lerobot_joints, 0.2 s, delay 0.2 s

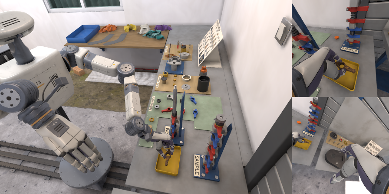R joints 121 47 -96 98 85 -81 51, 589 -211 404, 0 0 -100, 100 0 0, 96, tips 15 -12 123, 21 106 124, 4 106 125, -13 107 122, -28 104 102. L joints 78 12 -98 66 35 -71 135, 741 58 74, 41 -28 -87, -57 -82 0, 13, tips 16 -27 124, 15 -64 125, 7 -45 62, -11 -42 56, -22 -42 51. Torso joints 654. Camera 906 -331 833, -41 62 -67, 87 48 -9
{"right_j1.pos": 121.1, "right_j2.pos": 46.9, "right_j3.pos": -95.6, "right_j4.pos": 97.7, "right_j5.pos": 84.6, "right_j6.pos": -80.7, "right_j7.pos": 51.4, "right_grip.pos": 100, "right_thumb_x.pos": 14.9, "right_thumb_y.pos": -12.0, "right_thumb_z.pos": 123.1, "right_index_x.pos": 21.1, "right_index_y.pos": 105.6, "right_index_z.pos": 124.2, "right_middle_x.pos": 4.0, "right_middle_y.pos": 106.3, "right_middle_z.pos": 125.3, "right_ring_x.pos": -12.5, "right_ring_y.pos": 106.7, "right_ring_z.pos": 121.6, "right_little_x.pos": -28.1, "right_little_y.pos": 104.4, "right_little_z.pos": 102.2, "left_j1.pos": 77.8, "left_j2.pos": 12.3, "left_j3.pos": -97.5, "left_j4.pos": 66.0, "left_j5.pos": 34.9, "left_j6.pos": -71.1, "left_j7.pos": 135.3, "left_grip.pos": 13, "left_thumb_x.pos": 15.6, "left_thumb_y.pos": -26.7, "left_thumb_z.pos": 124.3, "left_index_x.pos": 15.0, "left_index_y.pos": -64.1, "left_index_z.pos": 125.5, "left_middle_x.pos": 6.8, "left_middle_y.pos": -45.3, "left_middle_z.pos": 62.4, "left_ring_x.pos": -10.5, "left_ring_y.pos": -42.3, "left_ring_z.pos": 55.9, "left_little_x.pos": -22.2, "left_little_y.pos": -41.6, "left_little_z.pos": 50.8, "t1.pos": 653.6}

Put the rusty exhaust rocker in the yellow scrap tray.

{"right_j1.pos": 121.2, "right_j2.pos": 47.0, "right_j3.pos": -95.6, "right_j4.pos": 97.7, "right_j5.pos": 84.6, "right_j6.pos": -80.7, "right_j7.pos": 51.4, "right_grip.pos": 100, "right_thumb_x.pos": 14.9, "right_thumb_y.pos": -12.0, "right_thumb_z.pos": 123.1, "right_index_x.pos": 21.1, "right_index_y.pos": 105.6, "right_index_z.pos": 124.2, "right_middle_x.pos": 3.9, "right_middle_y.pos": 106.3, "right_middle_z.pos": 125.3, "right_ring_x.pos": -12.6, "right_ring_y.pos": 106.7, "right_ring_z.pos": 121.6, "right_little_x.pos": -28.2, "right_little_y.pos": 104.3, "right_little_z.pos": 102.2, "left_j1.pos": 74.1, "left_j2.pos": 10.8, "left_j3.pos": -98.5, "left_j4.pos": 61.9, "left_j5.pos": 32.0, "left_j6.pos": -67.7, "left_j7.pos": 136.7, "left_grip.pos": 0, "left_thumb_x.pos": 17.0, "left_thumb_y.pos": -45.0, "left_thumb_z.pos": 119.2, "left_index_x.pos": 18.6, "left_index_y.pos": -44.0, "left_index_z.pos": 118.3, "left_middle_x.pos": 6.8, "left_middle_y.pos": -44.5, "left_middle_z.pos": 63.2, "left_ring_x.pos": -10.7, "left_ring_y.pos": -42.5, "left_ring_z.pos": 55.7, "left_little_x.pos": -21.5, "left_little_y.pos": -41.7, "left_little_z.pos": 51.4, "t1.pos": 653.3}
